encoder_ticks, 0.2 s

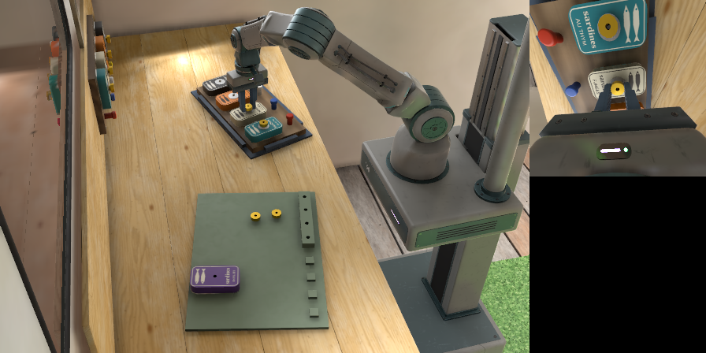R joints 5 48 -57 101 49 58 -5, 451 -361 67, 1 -1 -100, 97 25 1, 23. Torso joints 489. Base. Camera 765 1181 1174, -17 -73 -66, -97 24 -1
2104,2598,1404,3193,2601,2703,1993,23,489,0,0,2048

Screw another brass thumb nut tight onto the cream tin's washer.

2070,2636,1347,3197,2655,2746,2309,19,489,0,0,2048
